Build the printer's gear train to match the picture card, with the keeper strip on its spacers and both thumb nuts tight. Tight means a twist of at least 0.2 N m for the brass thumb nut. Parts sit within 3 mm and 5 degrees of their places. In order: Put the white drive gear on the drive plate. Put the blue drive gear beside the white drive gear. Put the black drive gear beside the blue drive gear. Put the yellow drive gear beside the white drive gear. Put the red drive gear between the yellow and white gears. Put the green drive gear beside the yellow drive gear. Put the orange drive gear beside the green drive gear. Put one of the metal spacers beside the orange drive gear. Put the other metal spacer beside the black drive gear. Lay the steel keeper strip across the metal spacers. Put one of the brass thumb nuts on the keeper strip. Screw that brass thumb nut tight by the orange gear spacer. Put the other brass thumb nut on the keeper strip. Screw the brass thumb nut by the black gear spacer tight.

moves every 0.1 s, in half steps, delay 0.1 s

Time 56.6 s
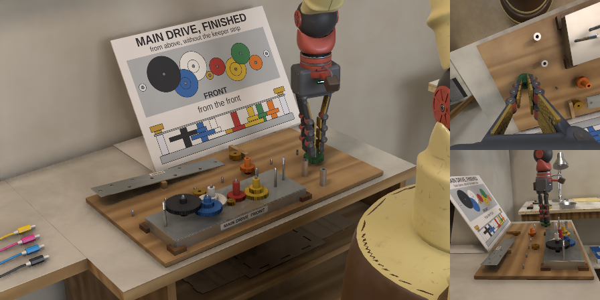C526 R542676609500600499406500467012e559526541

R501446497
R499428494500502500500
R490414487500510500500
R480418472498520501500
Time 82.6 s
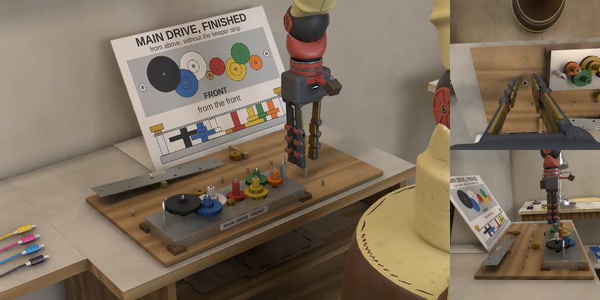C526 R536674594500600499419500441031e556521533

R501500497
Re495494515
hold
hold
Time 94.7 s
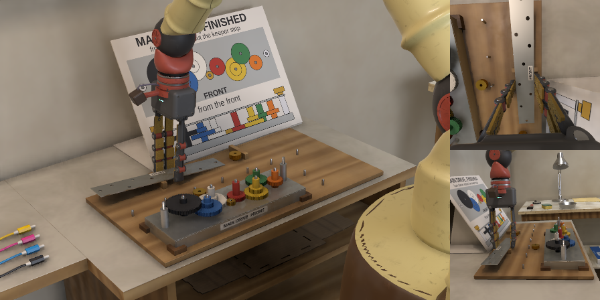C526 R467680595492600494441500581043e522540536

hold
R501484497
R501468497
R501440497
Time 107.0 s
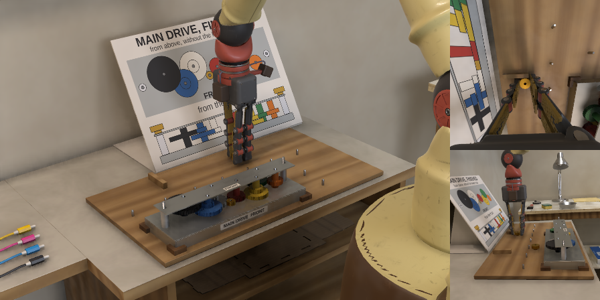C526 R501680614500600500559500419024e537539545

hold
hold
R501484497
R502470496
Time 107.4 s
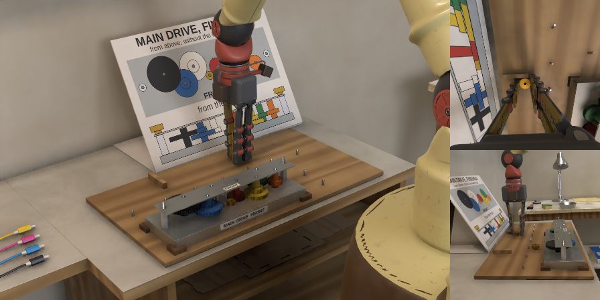C526 R501680614500600500559500419024e537539545

R502444496502498499500
R505426490500492500500
R515412474499478498500
R528414454499462498500
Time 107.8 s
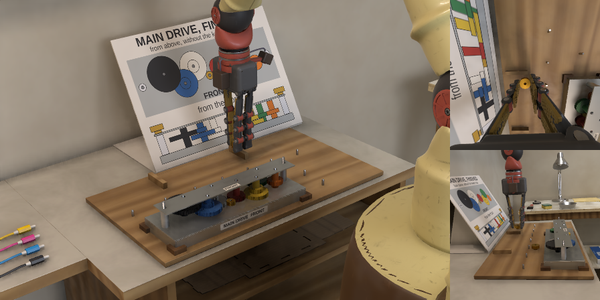C526 R502671613500600500561500421024e539533541

R542424431499442498500
R554438412499424498500
R562458403499414498500
R561474401497414499500
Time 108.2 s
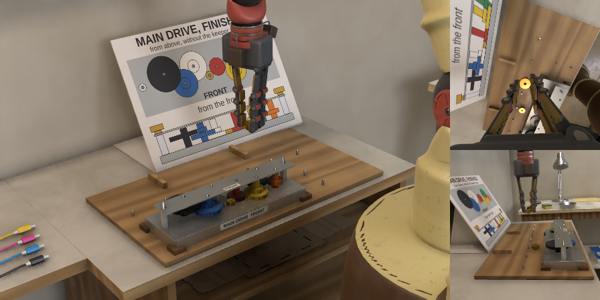C526 R509656601500600501587500450024e546517529

R554490412496422498500
R544498428498434497500
R532508445499452498500
R521512461499468498500
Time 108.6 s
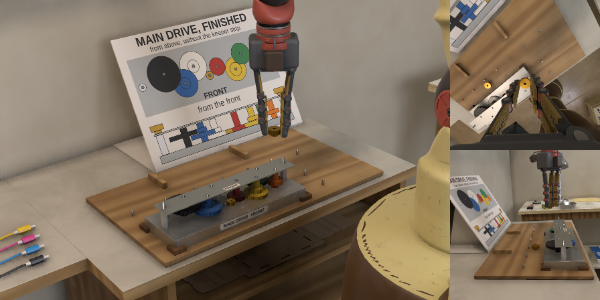C526 R521653583501600501600499503024e553507517

R512520478499482498500
R506526491
R502524496
R501514497
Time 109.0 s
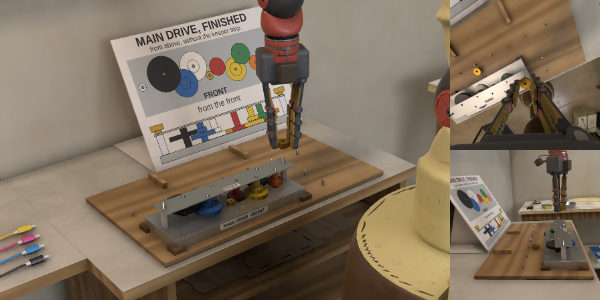C526 R524657578501600500598499519024e553508516

hold
Re494500513
R501496497
hold
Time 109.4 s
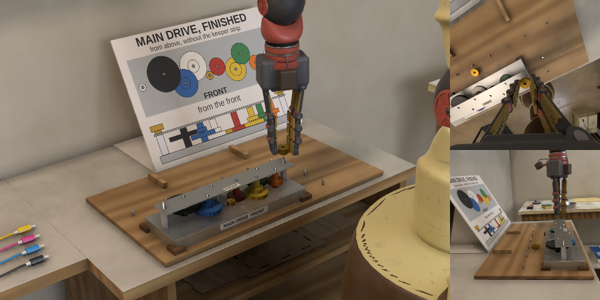C526 R524659578501600500598499519024e553509517

hold
R501500497
R501502497
R501506497
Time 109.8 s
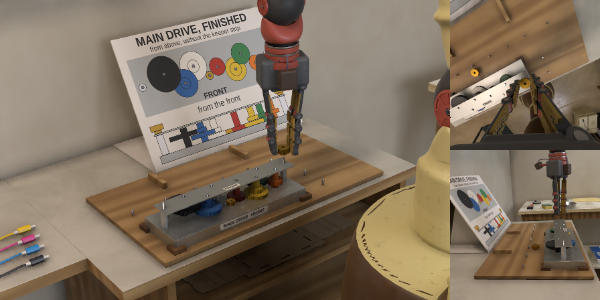C526 R524660578501600500598499519024e552509518

R501506497
R501508497
R501506497
hold
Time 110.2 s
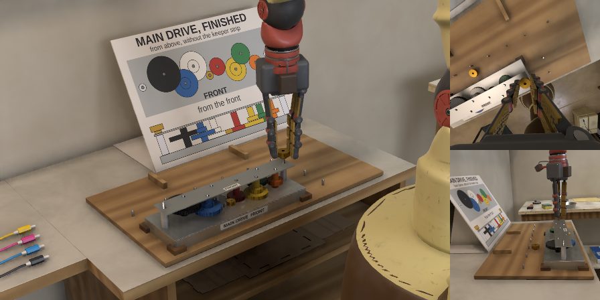C526 R524662578501600500598499519024e552510519

R501498497
hold
hold
R502500499
R502504499
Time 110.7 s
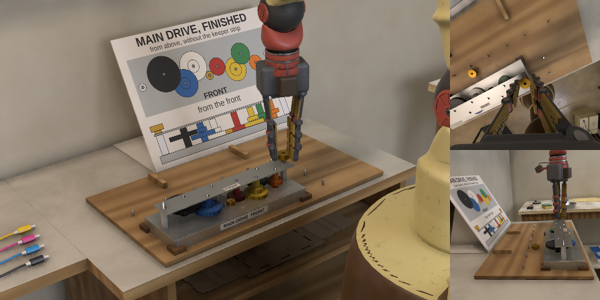C526 R524663578501600500598499519024e552510519

R502506499
R501502497501508502500
R502502499501548502500
R502502499501594502500
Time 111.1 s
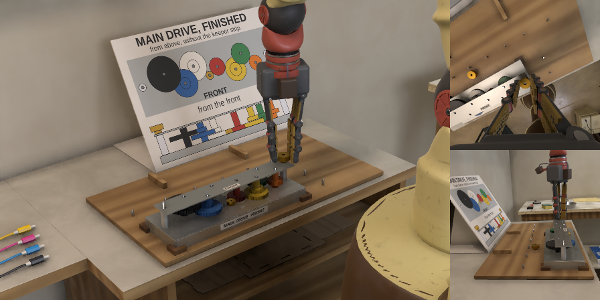C526 R524664578501600501599499514024e552511520

R502502499500618500500
R502502499501624502500
R502502499501624502500
R502500499501624502500
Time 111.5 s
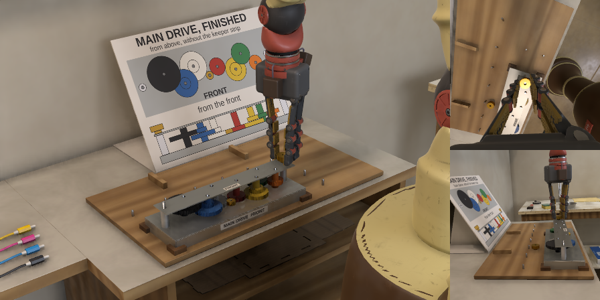C526 R524664578501600501577500436024e551511520

R501500497501624502500
R502500496501624502500
R502500496501624502500
R502500496501624502500
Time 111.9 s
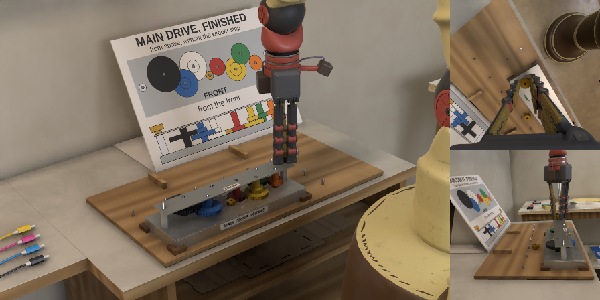C526 R524664579501600500500500400024e552511520

R502500496501624502500
R502500496501624502500
R501500494501624502500
R501500494500624500500
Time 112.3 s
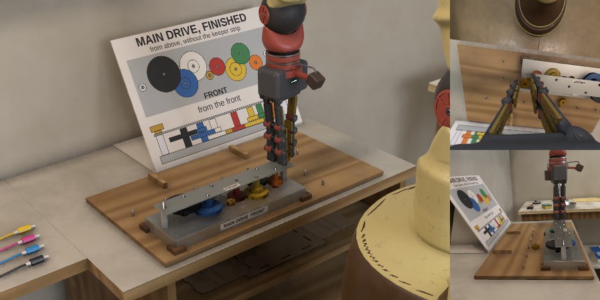C526 R524664579501600501423501437024e552511520

R501500494500624500500
R500500496501624502500
R500500496501624502500
R500500496501624502500
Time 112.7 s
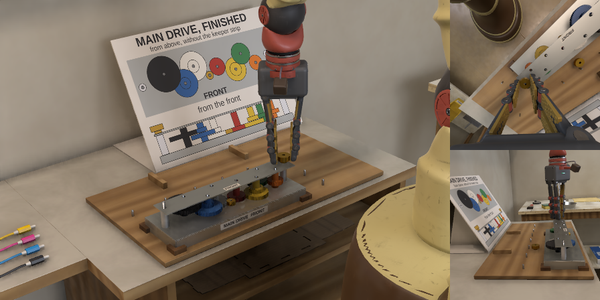C526 R524664579501600501402501519023e552511520

R500500496501624502500
R500500496501624502500
R500500496501624502500
R500500496501624502500
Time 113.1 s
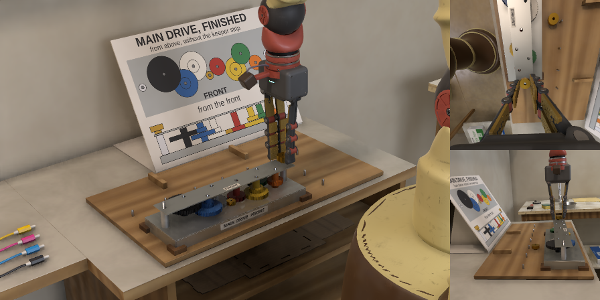C526 R524664578501600500453500588023e552511520

R498500497501624502500
R499500498501624502500
R499500498501624502500
R499500498503616501500
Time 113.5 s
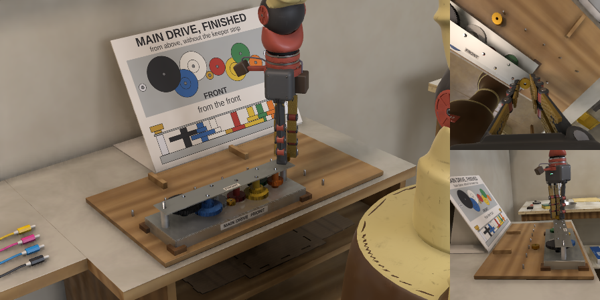C526 R524664578501600500538500593023e552512520

R499500498503574501500
R501498497501530502500
hold
hold
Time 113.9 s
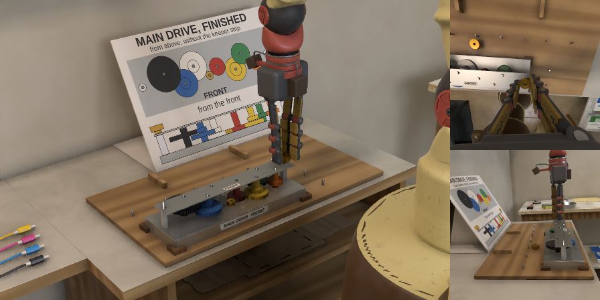C526 R524664578501600500574499567023e552512520

R501500497500500500513
hold
hold
hold
hold
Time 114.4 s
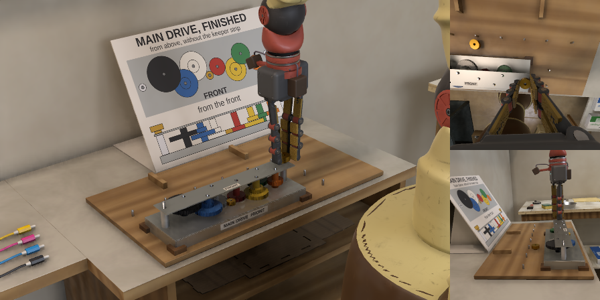C526 R524664578501600500574499567027e552512520

R501494497
R501494497500492500500
R501496497500452500500
R501498497500406500500
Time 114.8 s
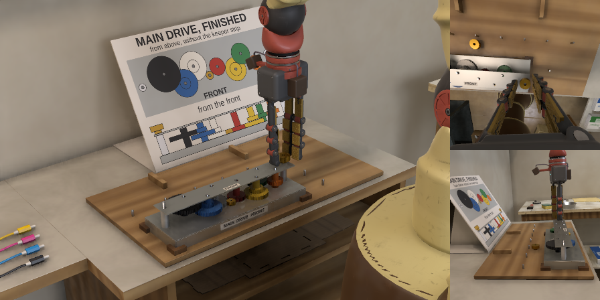C526 R524664578501600500573500569037e552512520

R501498497500382500500
R501496497500378500500
R501496497500378500500
R501496497500378500500
